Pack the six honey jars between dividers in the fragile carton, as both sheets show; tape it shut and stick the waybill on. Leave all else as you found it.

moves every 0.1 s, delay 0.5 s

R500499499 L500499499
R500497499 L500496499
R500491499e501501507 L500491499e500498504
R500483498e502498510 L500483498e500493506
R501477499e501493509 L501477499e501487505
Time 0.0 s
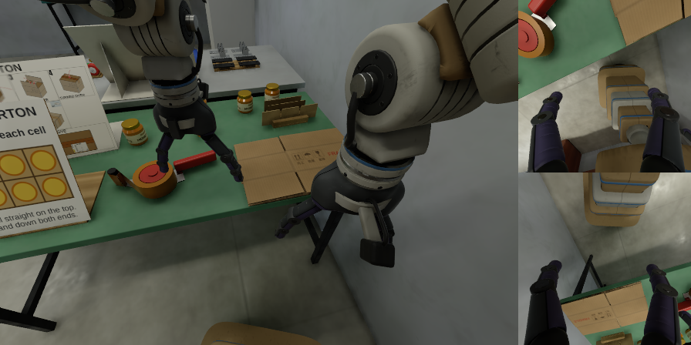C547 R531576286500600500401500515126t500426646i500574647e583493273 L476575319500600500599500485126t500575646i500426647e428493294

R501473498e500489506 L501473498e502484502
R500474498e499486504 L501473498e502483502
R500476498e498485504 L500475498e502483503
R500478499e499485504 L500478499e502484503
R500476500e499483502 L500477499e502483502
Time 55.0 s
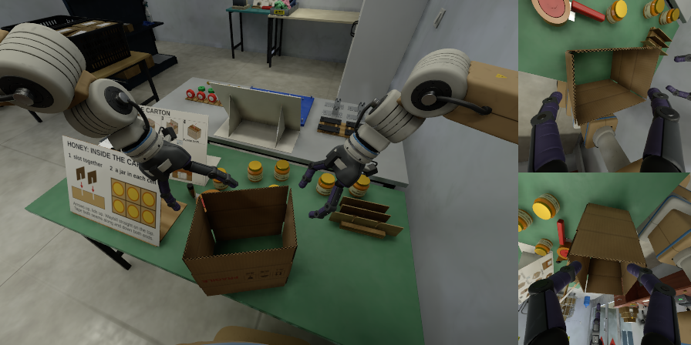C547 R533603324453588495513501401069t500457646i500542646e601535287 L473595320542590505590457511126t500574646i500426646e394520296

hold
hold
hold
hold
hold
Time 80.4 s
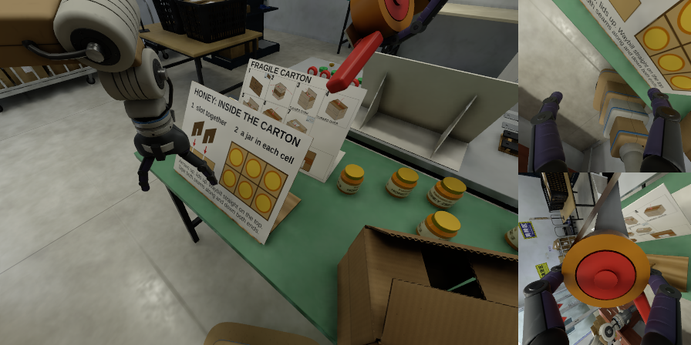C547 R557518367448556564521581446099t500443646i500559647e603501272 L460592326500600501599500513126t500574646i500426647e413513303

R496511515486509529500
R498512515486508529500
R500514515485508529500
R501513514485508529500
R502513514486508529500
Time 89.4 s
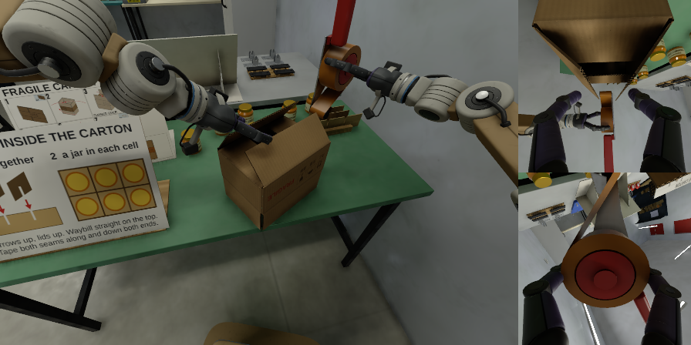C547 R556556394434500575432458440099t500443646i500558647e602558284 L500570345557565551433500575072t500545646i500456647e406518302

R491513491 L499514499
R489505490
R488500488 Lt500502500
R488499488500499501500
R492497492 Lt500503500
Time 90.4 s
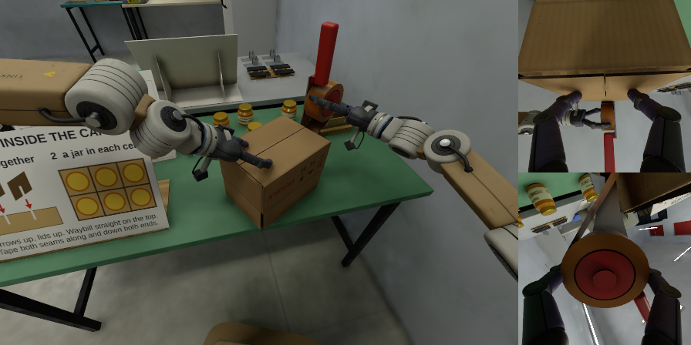C547 R549575388434500575432458440099t500442646i500557647e601574278 L501586345558563552434500575069t500543646i500457646e407529306

R496475497 Li500496501
R496477497499500501500
R494481496500500500500 Lt500504501
R493486494501499499500 Li500495501
R491490493501499499500
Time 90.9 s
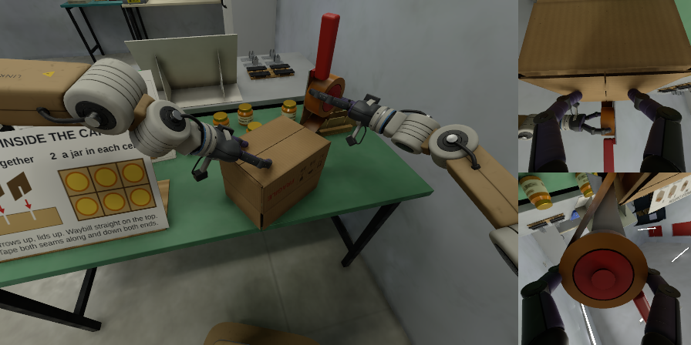C547 R548571387434500575432460439099t500440645i500556647e602572278 L501586345558563551434500575069t500544646i500458646e406529305

R491494492501500499500
R488495490501500498500 Lt500505500i500494501
R483496485501500498500
R477499480501499498500
R477500479501500498500 Li500494501
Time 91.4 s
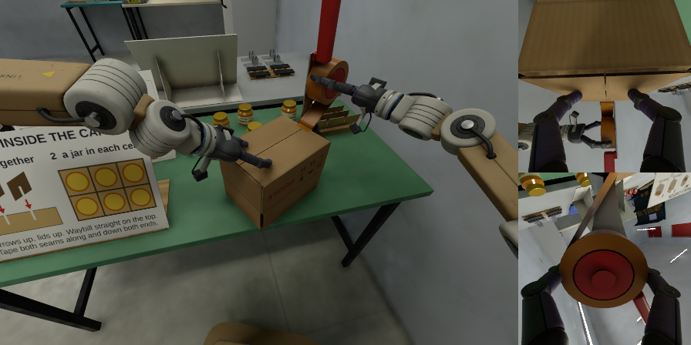C547 R547560386433500575431463438099t500441645i500556647e604569279 L501586345558563551434500575069t500544646i500458646e406529305

R476500478502500498500 Li500494501
R475500477502499498500
R475500478502499497500 Lt500503500i500493501
R476500479502500497500 L499504499t500496500i500503500
R482500484502500497500 L497494500500501502500t500489500i500511500
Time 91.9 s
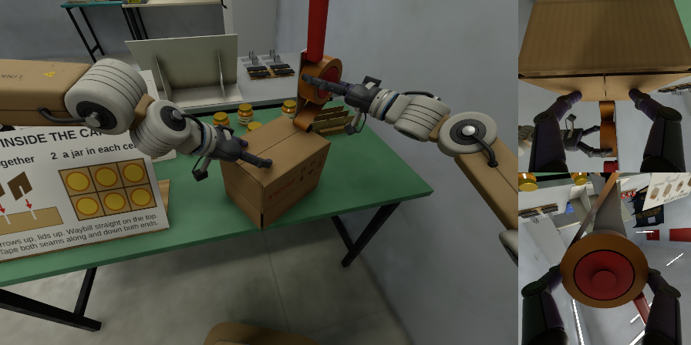C547 R540558381434500575429468437099t500441646i500557647e605573277 L501586346558563551434500575071t500545646i500457647e407529306

R489500490 L496485501500503502500t500488500
R492500492501499498500 L496483506500509501500t500488500i500512500
R492500492 L496489510500515500500t500495499i500507499
R492500492501500498500 L496496514500518500500t500486497i500521495
R493500493502500498500 L496498516500520500500t500496499i500506499
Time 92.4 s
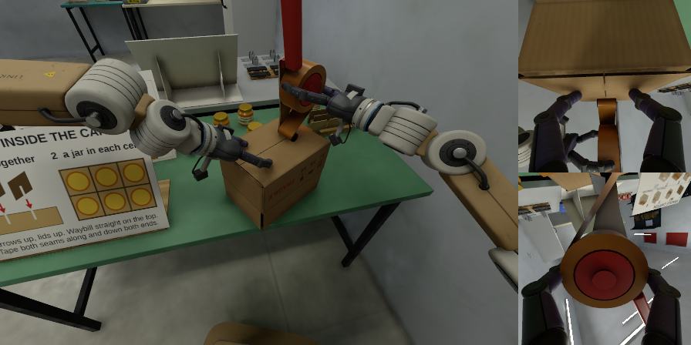C547 R528557370434500575428473436099t500441646i500557647e604579274 L501586346558563551434500575071t500545646i500457647e407529306

R493500493 L497498516500520500500t500488498i500515496
R494501493501500499500 L497498516500519499500t500504502i500492503e508500504
R493500493501500498500 L497498516500519499500i500492502
R493500493 L497498517500519500500
R493500493501499498500 L498500516500519500500
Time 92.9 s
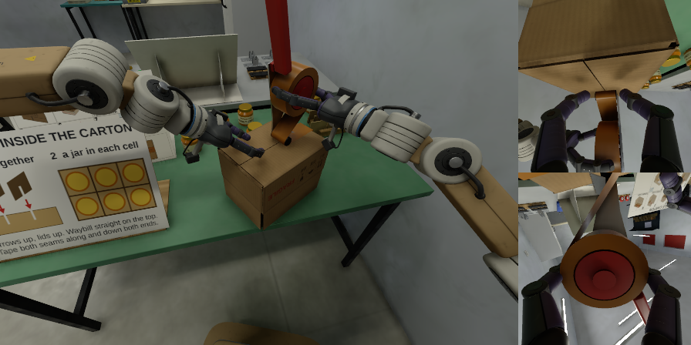C547 R523557365433500575428476435099t500441646i500557647e603580273 L499582349565565540448500586039t500529645i500473646e402529303

R494500493 L498499514500518500500
R497501495501500499500 L499498508500511500500
L500497502501504500500
hold
hold
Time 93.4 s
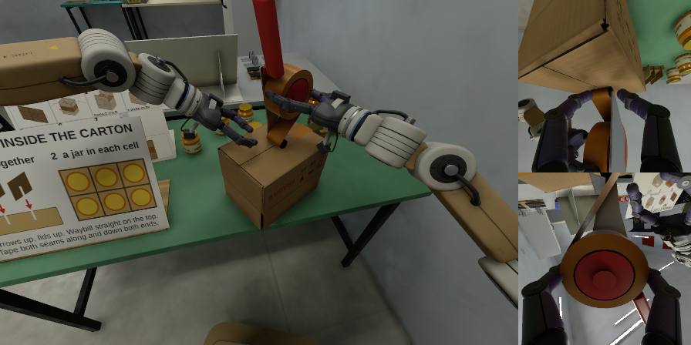C547 R520557362434500575427479435099t500441646i500557647e602582273 L498582358575564514481500598038t500528646i500473646e407530305

R497501497500500499500 L500503503500504500500
R495500495 L500508506500508500500
R494500494501500498500 L500515504500506500500
R492500492502500498500 L500518500
R485500485503500496500 L500512498
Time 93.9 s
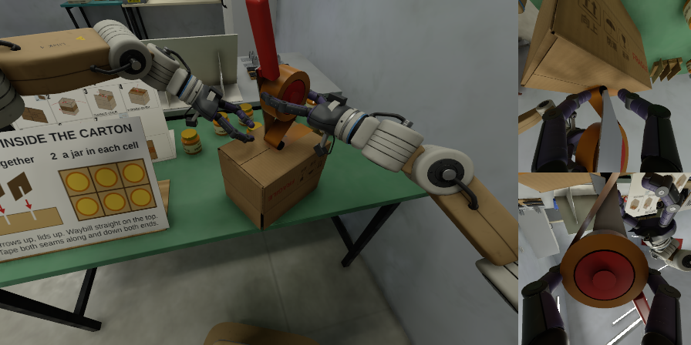C547 R518557360433499575427480435099t500441646i500557647e601582272 L497582362577564501498500600040t500528646i500472646e415529308

R477501479505500494500
R474501477506500492500 Lt500501500i500500501
R473502478506500492500
R473502477506500492500
R473502476506500492500
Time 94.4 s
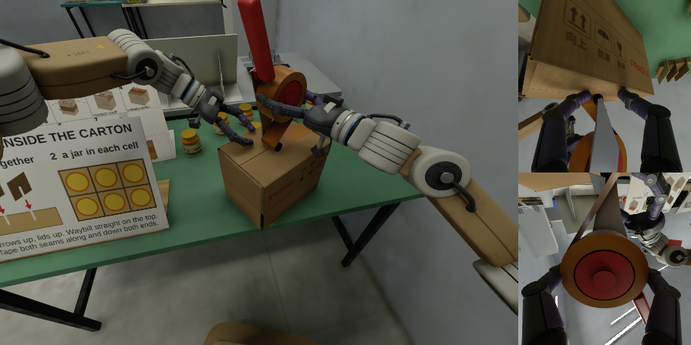C547 R516557358433499575427482434099t500441646i500557647e600583272 L497586364577564496506499600039t500527646i500472646e421531310

R472502476506500492500
R472503476506500493500 Lt500501501
R473502476506500493500
R474502477505500493500
R480503483505500494500 Li500499502
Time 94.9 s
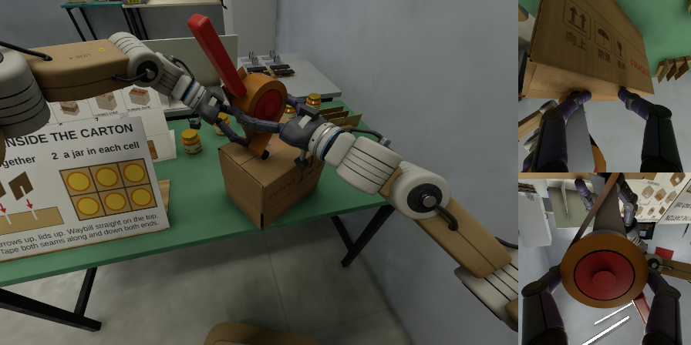C547 R503556348434499575425498434099t500441646i500557647e594586273 L497586364577563496506499600039t500528646i500472646e421532311

R486503488505500494500
R492503492505500494500
R493501493505500495500
R493502493505500495500
R493503492505500494500
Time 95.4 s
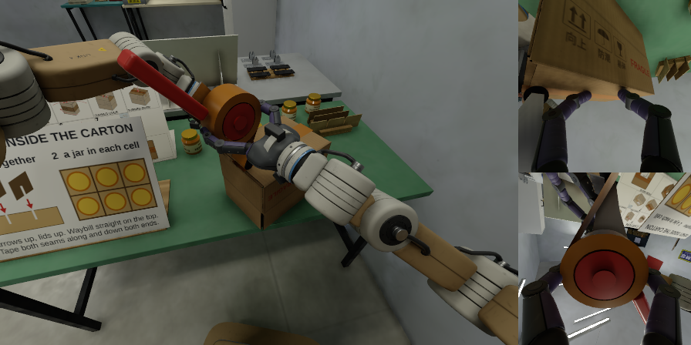C547 R490557336434500575426516434099t500441646i500557647e585590273 L497586364577563496506499600039t500528646i500472646e421532311

R493504492506500494500 Lt500502500
R494506493505500494500 Li500498501
R496510495504500495500
R498513497503500496500
R500517499
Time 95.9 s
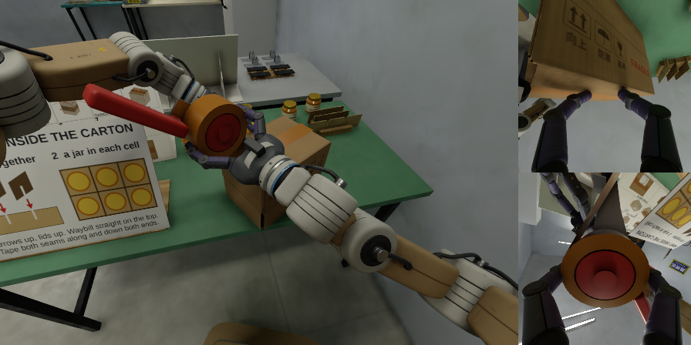C547 R484559331433500574429529436099t500442646i500558647e581591273 L497586364578563496506499600039t500528646i500473647e421532311

R501520499502501499500 Lt500501501i500497502
R502521500
R502521500 Lt500501501i500497502
R502515500 Li500496501
R502509500
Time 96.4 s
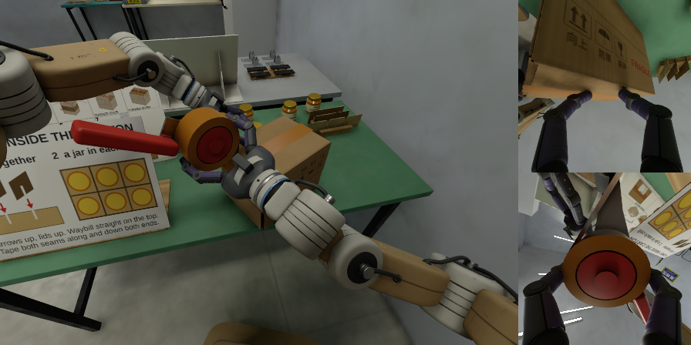C547 R481564328433500574432541439099t500444646i500560646e579592272 L498586364578563495506499600039t500529646i500473646e422532311

R502503500
R501500499499500500500
R495494494495500505500
R489487489492500510500
R488475488491500512500
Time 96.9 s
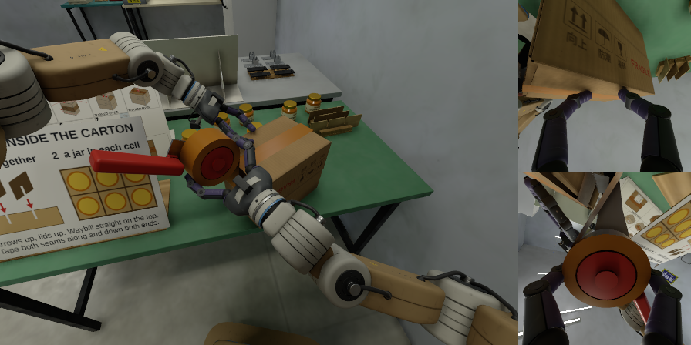C547 R481575328433500575432542439099t500444646i500560646e580597267 L497586364578563496506499600039t500529646i500473647e422532311

R492463491491500510500
R498453496493500508500
R501446499494500507500 L499506498
R503442501494500507500 L491493501i500496502
R502445500495500507500t500525500i500458497 L483477503t500503500
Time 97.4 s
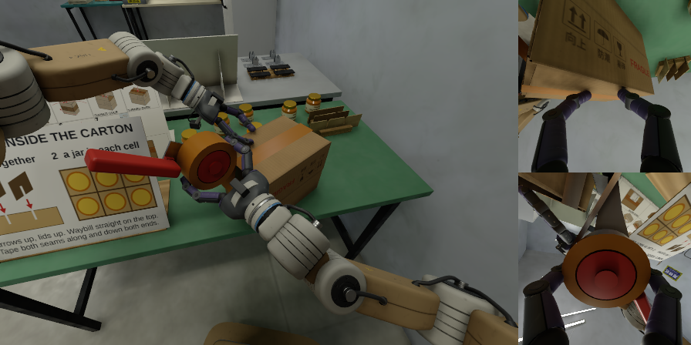C547 R478574326433500575430533437099t500444646i500559646e577598265 L497586364577563496506499600039t500528646i500472646e421532311

R501465499497500505500 L479462504t500501500i500499501
R501484497 L479457503t500499500i500502499
L480458504t500498500i500503499
R502499498 L481461504i500503499
L488475502
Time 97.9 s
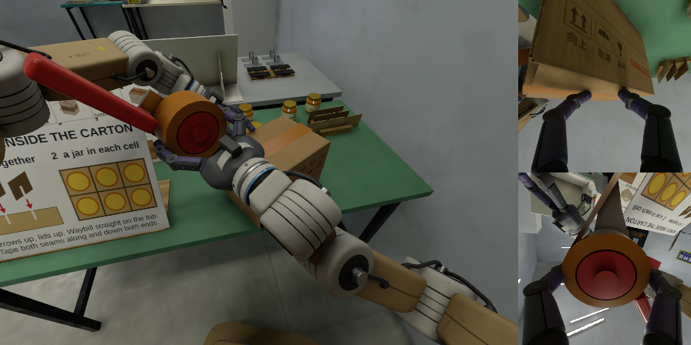C547 R476551324433501575426513434099t500444646i500559646e567592271 L496586364577564496506500600042t500529647i500471647e421531310

L496490499
hold
hold
hold
hold
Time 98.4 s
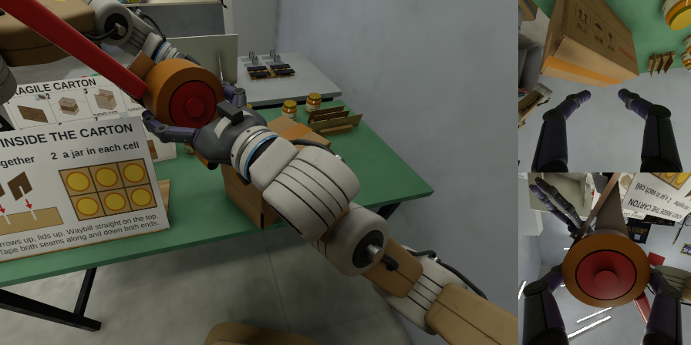C547 R477542324433500575426509434099t500444646i500559646e563589272 L485566367577564496506499600041t500529646i500471647e420520307

R501499499 L502499497
R502499499
L501499497
hold
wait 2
R509495500511500492500 L500502498500498499500t500511500i500489500
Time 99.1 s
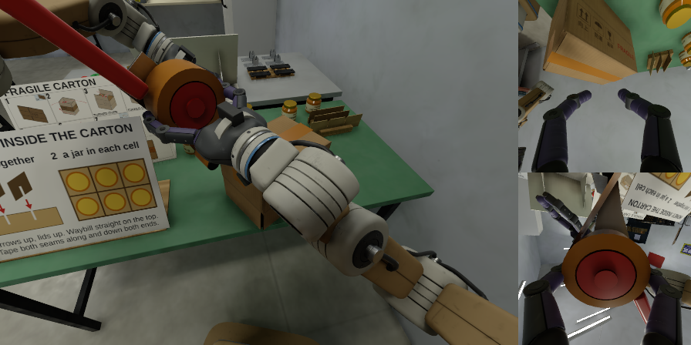C547 R477542324433500575426509434099t500444646i500559646e564589272 L484564368577564496506500600040t500529646i500472647e421519307

R517492501522499484500 L499505498499497499500t500523500i500477500
R521491501526499480500 L499506498499496498500t500523499i500476499
R522492499526499479500 L499506497499497498500t500515499i500484499
R520494498525499479500 L499505495499497498500
R521496497525498478500 L499503493498497498500
R521499497523498478500 L500503492498498498500
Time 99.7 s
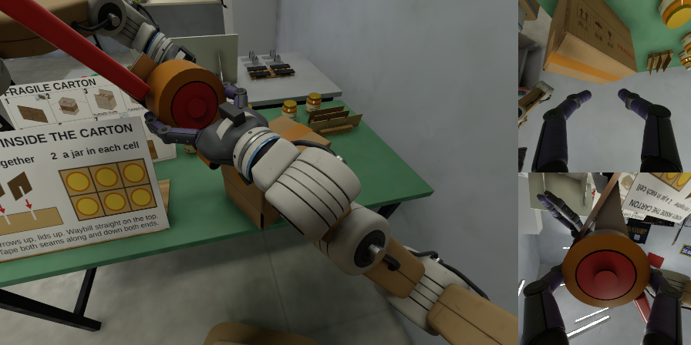C547 R478542324433499575426515434099t500444646i500559646e566589273 L484564368577564496505500600043t500531647i500471647e420519307

R522501496523498477500 L501502490
R523504497522498475500 L501502487499500499500
R524507497521497475500 L501501485499500499500
R526510497519497475500 L502501483498501499500
R529514497518498473500 L503500480
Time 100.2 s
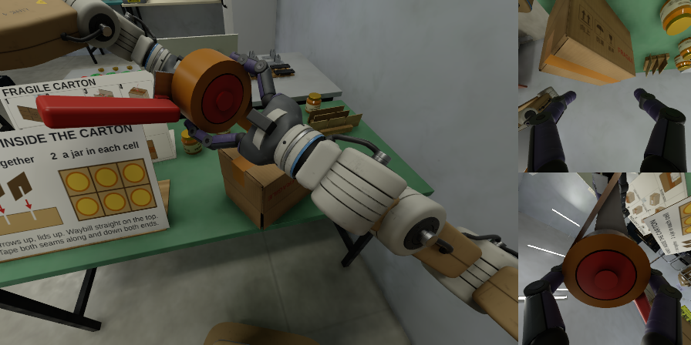C547 R489539325430491570443567452099t500444646i500559646e585583278 L483568367579561500499502600089t500553646i500448647e413522306

R533517497516498472500 L504500475499503500500
R537521498515497471500 L504500471499504501500
R542526498512497471500 L504501466499506501500
R547530498510497470500 L504502461499508502500
R548532497506498472500 L503504458500509503500
